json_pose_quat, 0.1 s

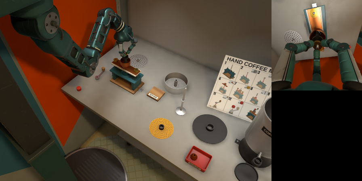R 511 92 991, 2 -1 -100, -82 58 -2, 20, tips 0 -17 152, 17 10 152, -15 9 152. Base. Camera -157 -611 1774, 48 45 -75, 67 -74 -2
{"arm": {"position": [0.511, 0.092, 0.991], "rotation": [0.005, -0.459, 0.888, -0.009], "gripper": 0.020, "thumb": [0.000, -0.017, 0.152], "index": [0.017, 0.010, 0.152], "middle": [-0.015, 0.009, 0.152]}, "base": [0.000, 0.000, 0.000]}

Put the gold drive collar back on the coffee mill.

{"arm": {"position": [0.511, 0.092, 0.980], "rotation": [0.006, -0.460, 0.888, -0.009], "gripper": 0.005, "thumb": [0.000, -0.008, 0.148], "index": [0.005, 0.003, 0.146], "middle": [-0.004, 0.002, 0.146]}}
